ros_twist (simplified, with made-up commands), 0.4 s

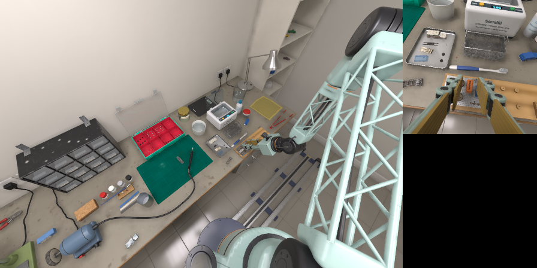R 666 106 835, 31 53 -79, 86 -51 0, 34. Base. Camera 47 234 1758, 53 19 -83, 34 -94 0

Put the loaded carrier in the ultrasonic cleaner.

twist: {linear: {x: 0.000, y: 0.000, z: -0.015}, angular: {x: 0.00, y: 0.00, z: 0.00}}
gripper: {position: 0.034}
cmd_vel: {linear: {x: 0.000, y: 0.000}, angular: {z: 0.000}}
